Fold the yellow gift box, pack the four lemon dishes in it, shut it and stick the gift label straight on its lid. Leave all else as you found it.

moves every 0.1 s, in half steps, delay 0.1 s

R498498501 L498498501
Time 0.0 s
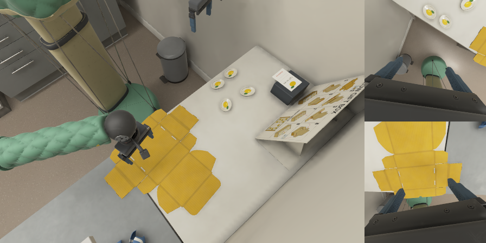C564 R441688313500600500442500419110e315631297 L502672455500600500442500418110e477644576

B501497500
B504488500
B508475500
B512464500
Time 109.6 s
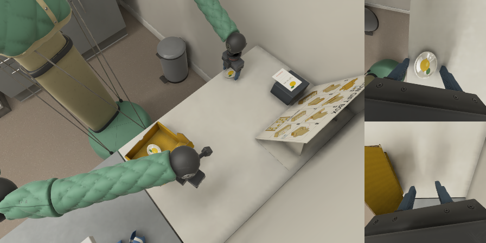C564 R485699289500600500578500438050e361631264 L539739433500600500558500419079e468641530

L497496499500498500460
hold
hold
hold
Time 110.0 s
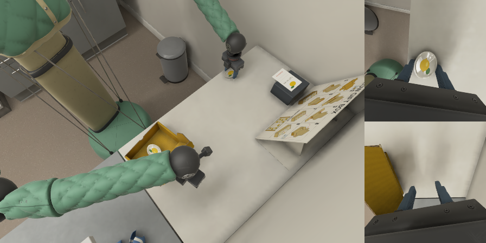C564 R485699289500600500578500438050e361631264 L539739433500600500559500419052e468641529

hold
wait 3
L497450499e514482501
L497406499500502500500e521464515
L495384496500512500500e523456519
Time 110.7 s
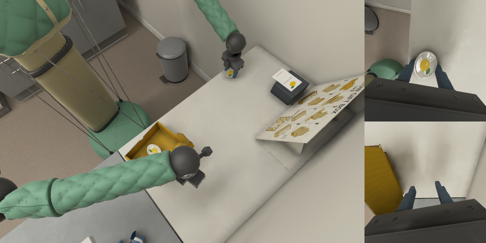C564 R485699289500600500578500438050e361631264 L539737433500600500559500419052e468639531

L482392485500522500500
L462418460500526500500
L441452438500528500500
L428480420500530500500
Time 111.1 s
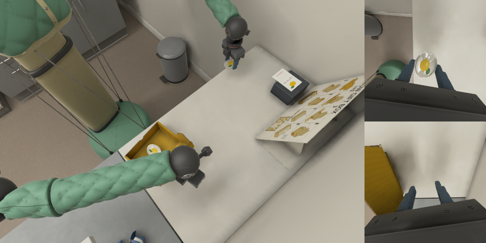C564 R485699289500600500578500438050e360631264 L534715427500600500546500411052e472631534

L425492415502530499500
L423496416500530500500
L425496419500528500500e509534443
L423498420500528500500e510532440
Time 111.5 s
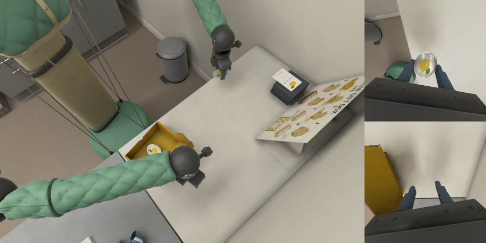C564 R485699289500600500578500438050e361631264 L519714410500600500525500403052e473638526

L421496417500530500500
L422498419500530500500
L423496416500528500500
L424498418500528500500
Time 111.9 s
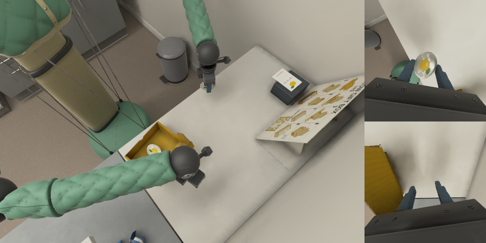C564 R485699289500600500578500438050e361631264 L505714395501600500507500400052e474643517

L424498418500528500500
L423498416500530500500e507530419
L423496416500530500500e507526416
L425496419500528500500e504526415
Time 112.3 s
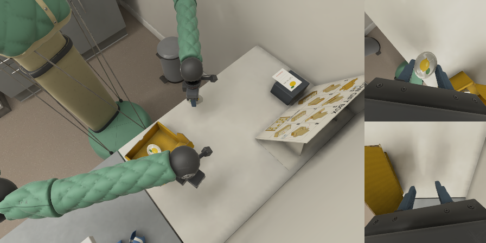C564 R485699289500600500578500438050e361631264 L489714377501600500486500401052e474650503

L424496418500528500500
L421498417500530500500
L424496418500528500500
L421498417498530501500
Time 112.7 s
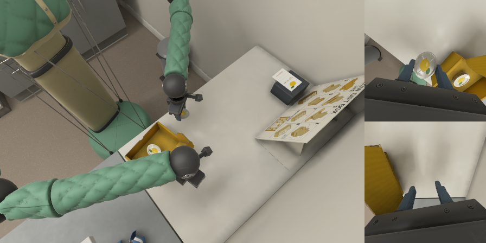C564 R485699289500600500578500438050e361631264 L472714358501600500463501407052e473656482

L425496419500528500500e494514405
L425498419500528500500e494510403
L424498418500528500500
L426504421500524500500
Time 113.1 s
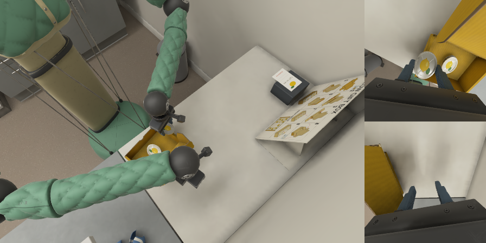C564 R485699289500600500578500438050e361631264 L458714343501600500446501416052e472658468

L428518424498520501500
L449550447
L472578473e472520461
L489576493500500500500
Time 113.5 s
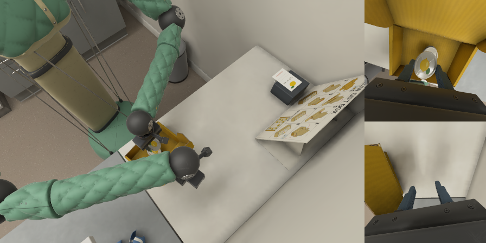C564 R485699289500600500578500438050e361631264 L444719328500600500435500424052e467663452

L498554501
L499526503
L499508503499500498518
hold
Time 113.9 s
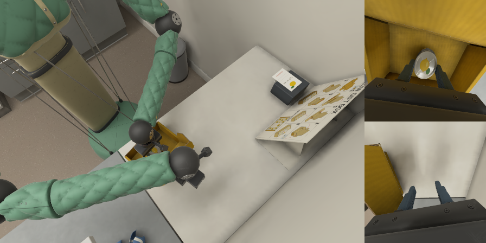C564 R485699289500600500578500438050e361631264 L443732326500600500435500424052e463665450

L499500503
hold
hold
hold
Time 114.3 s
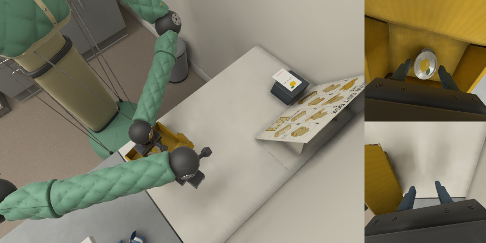C564 R485699289500600500578500438050e361631264 L443732326501600500435501424070e463665450

hold
hold
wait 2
L502498503
L503498505
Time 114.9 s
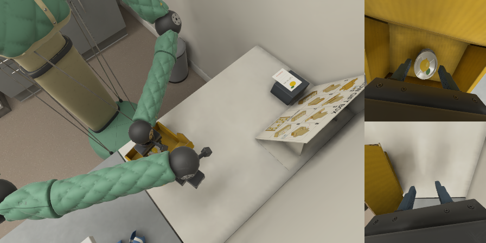C564 R485699289500600500578500438050e361631264 L443732326501600500435501424070e463665450

hold
hold
hold
L498464501498508501504
L499436503496518500506
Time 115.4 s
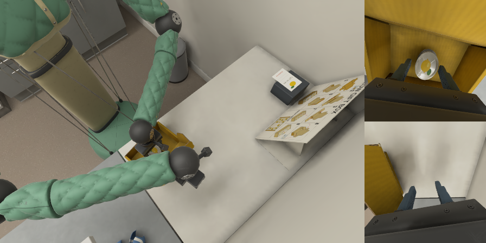C564 R485699289500600500578500438050e361631264 L443732327501600500435500424070e464665451

L503432505490528499500
L505450511488534500507
L511460519488536500500
L516466523488536500500e537466529
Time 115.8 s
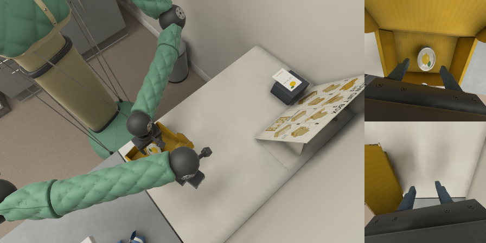C564 R485699289500600500578500438050e361631264 L444721327500600494423497437078e469661454

L518476529490536499500
L523480533487538498504
L524488535488538500500
L525492537488538500500
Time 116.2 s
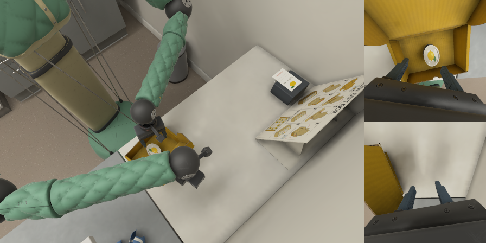C564 R485699289500600500578500438050e361631264 L448715333499599486409493460082e476654463

L524496535488538500500
L525496537487538498504
L526496535487536498500
L524496535488536500500
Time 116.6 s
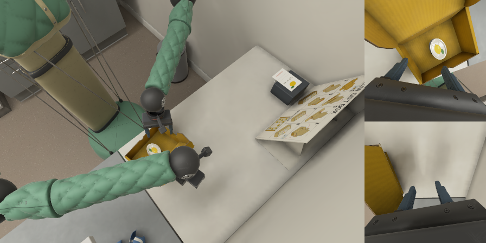C564 R485699289500600500578500438050e361631264 L454714341493597478401491491086e483647478

L523496533490536499500
L524496535490538499504
L525496537488538500500
L524498535488536500500e518468533
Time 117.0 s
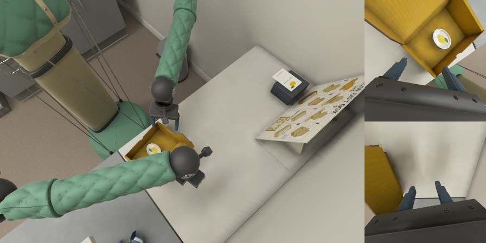C564 R485699289500600500578500438050e361631264 L459714347488596473402492516090e485642485

L523502533487538498500e517470527
L520508525487538498504
L508516505488538500500
R492496502 L492522484490536499500
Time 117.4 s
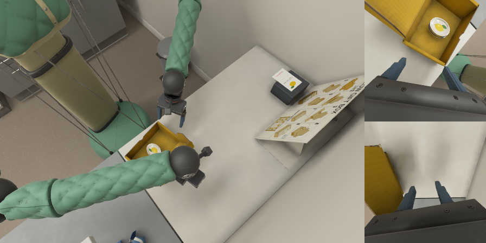C564 R485699289500600500578500438050e361631264 L464715354480593469410495542094e488636493

R470486516500504500500 L481524469490534499500
R447476532500506500500 L478522469492528498500
R436470544 L485520479495516499500
R434470550 L491520494497506499503
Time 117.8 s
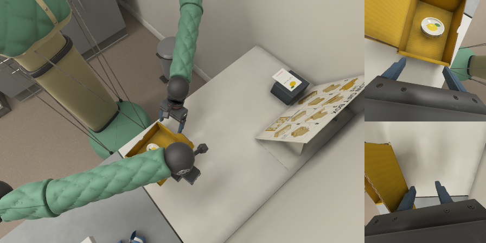C564 R478696294500600500577500436050e354632262 L462721348473591468423500564094e488638487

R435476554 L497520502500500500500
R436484556 L499520503
R436496553
R440504551 L498520504
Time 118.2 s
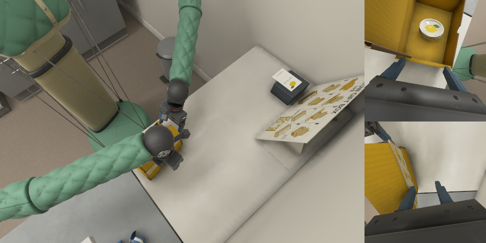C564 R465692305501600500577499436050e345634260 L461722348472590467424500565097e488638487

R442512547
R444518546
R447522544e479514504
R447524544
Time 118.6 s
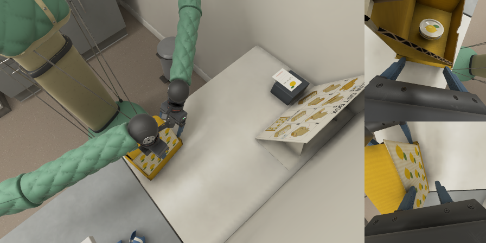C564 R453695315500600500577500436050e339637260 L461722348472590466424500565097e488638487

R447512544
R445502545
R444494546
R448498541
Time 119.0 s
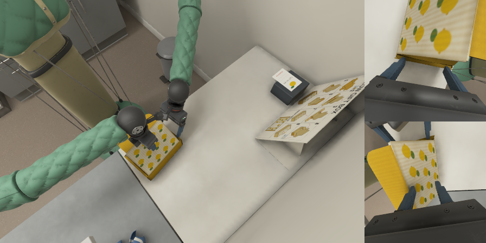C564 R444698323500600500576499436049e334639260 L461722348472590466424500565097e488638487

R466512528495502496500
R486528511489500490500
R500534500485500483500
R504538495483500480500
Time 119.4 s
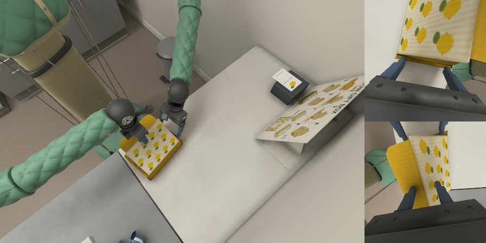C564 R437701329505600495576493436050e329642262 L461722348472590466424500565097e488638487

R507540493482500478500
R508538490481500476500
R506538494482500478500
R501538497485500483500
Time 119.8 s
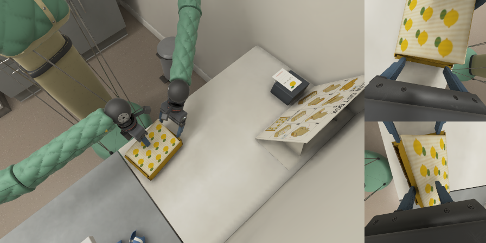C564 R437709328520596483574474438050e325646264 L461722348472590467424500565097e488638487

R497534499494500494500
R493530504505500504500
R487524510513500513500 L496520505
R482522513518500522500
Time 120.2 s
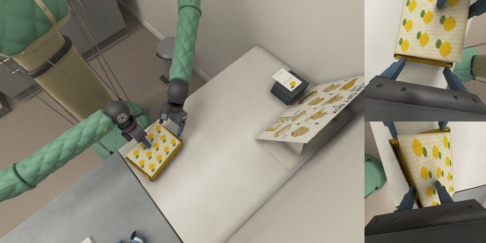C564 R437715329522596481573471438050e324648265 L462723347473590466424502565097e487639487

R482520516520500525500
R482518516523502526500e518500503
R486518511517502520500
R493516504513500513500
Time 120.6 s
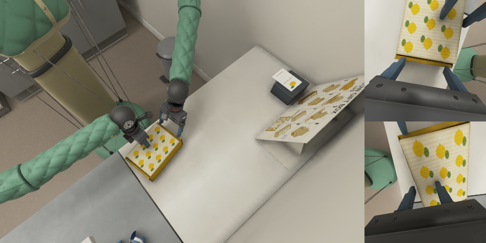C564 R433720332505600496576494435050e327648266 L461723347472590465424502565097e487639487

R497512502507500507500
hold
hold
R497468499500504500500 L503478517507500500495
